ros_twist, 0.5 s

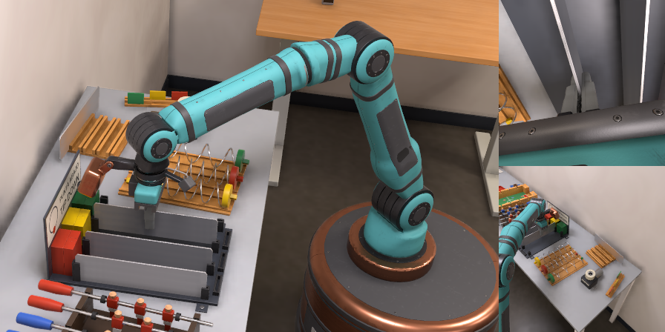R 575 631 867, -1 0 -100, -19 98 0, 3. Base. Camera 51 1907 2013, 20 -79 -58, -95 -30 9

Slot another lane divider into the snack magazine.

twist: {linear: {x: 0.000, y: -0.001, z: -0.034}, angular: {x: 0.00, y: 0.00, z: 0.00}}
gripper: {position: 0.000}
cmd_vel: {linear: {x: 0.000, y: 0.000}, angular: {z: 0.000}}
